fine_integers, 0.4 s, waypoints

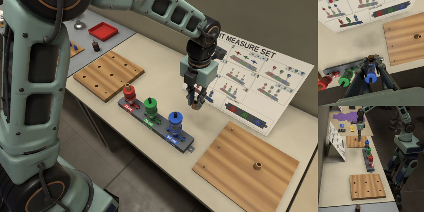R 501 -128 1024, 1 -1 -100, -13 -99 1, 21. Base. Camera 72 -305 1587, 48 39 -78, 56 -83 -6
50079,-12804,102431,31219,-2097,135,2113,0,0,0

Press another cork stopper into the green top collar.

46498,-1060,105225,31273,-2088,72,44,1,0,0
